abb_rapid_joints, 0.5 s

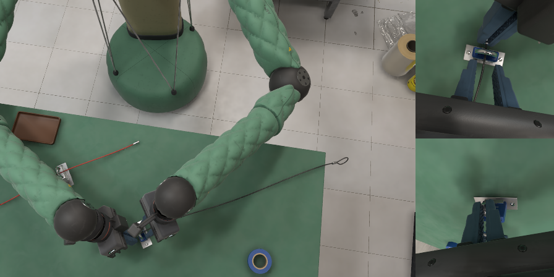R joints 74 18 -65 76 -103 80 113, 953 64 42, 15 40 -90, -85 -41 -33, 6. L joints 65 31 -51 89 72 -85 162, 926 109 59, 25 -40 -88, -89 -44 -5, 23. Torso joints 557. Camera 986 255 1034, -30 1 -96, 0 100 1
T_ROB_R: MoveAbsJ [73.9,18.2,-64.8,75.7,-103.2,80.0,112.8], vmax, fine, tool0;
T_ROB_R: g_MoveTo 5.6;
T_ROB_L: MoveAbsJ [64.7,31.4,-51.2,89.2,71.7,-85.1,161.9], vmax, fine, tool0;
T_ROB_L: g_MoveTo 23.5;
Set_torso [556.9];

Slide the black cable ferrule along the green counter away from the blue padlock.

T_ROB_R: MoveAbsJ [73.8,22.4,-63.3,76.2,-101.6,81.5,115.1], vmax, fine, tool0;
T_ROB_R: g_MoveTo 0.0;
T_ROB_L: MoveAbsJ [66.7,33.8,-50.0,92.4,74.5,-88.0,163.6], vmax, fine, tool0;
T_ROB_L: g_MoveTo 50.5;
